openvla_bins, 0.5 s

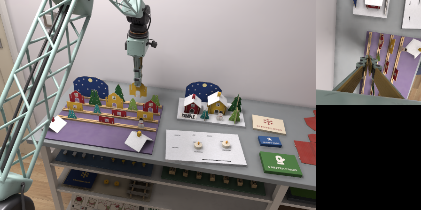R -100 -120 1389, -5 82 58, -15 57 -81, 1. Camera 857, 5 -82 -57

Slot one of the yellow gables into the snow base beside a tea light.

180 140 62 129 124 125 0
